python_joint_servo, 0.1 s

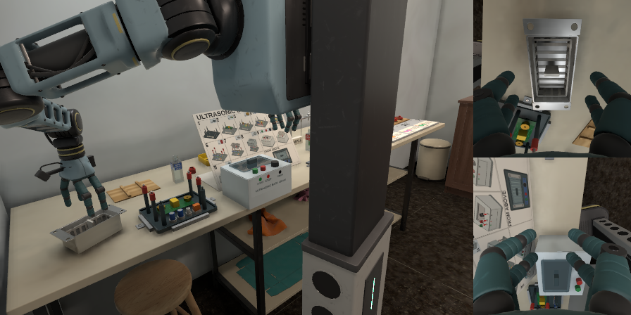R joints 59 103 -83 138 77 -70 -131, 285 -361 201, 0 0 -100, -98 20 0, 40, tips 18 -28 131, 19 29 131, -19 28 131, -19 -28 131. L joints 65 54 -88 87 76 -71 -136, 487 296 110, 0 0 -100, 99 14 0, 97, tips 19 57 131, 19 -56 131, -19 -56 131, -19 56 131. Torso joints 824. Base. Camera -298 525 453, 65 -69 -32, -74 -67 -7
right.servo_j([1.034, 1.804, -1.447, 2.404, 1.349, -1.216, -2.293])
right.gripper.move(0.040)
right.move_thumb(0.018, -0.028, 0.131)
right.move_index(0.019, 0.029, 0.131)
right.move_middle(-0.019, 0.028, 0.131)
right.move_ring(-0.019, -0.028, 0.131)
left.servo_j([1.134, 0.944, -1.537, 1.527, 1.323, -1.238, -2.378])
left.gripper.move(0.097)
left.move_thumb(0.019, 0.057, 0.131)
left.move_index(0.019, -0.056, 0.131)
left.move_middle(-0.019, -0.056, 0.131)
left.move_ring(-0.019, 0.056, 0.131)
torso.move(0.824)
base.move(0.000, 0.000, 0.000)

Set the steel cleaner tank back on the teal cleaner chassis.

right.servo_j([1.033, 1.803, -1.448, 2.403, 1.348, -1.215, -2.293])
right.move_index(0.019, 0.028, 0.131)
right.move_middle(-0.019, 0.028, 0.132)
left.servo_j([1.080, 0.884, -1.578, 1.425, 1.305, -1.145, -2.392])
left.gripper.move(0.098)
left.move_index(0.019, -0.057, 0.131)
left.move_middle(-0.019, -0.057, 0.131)
left.move_ring(-0.019, 0.057, 0.131)
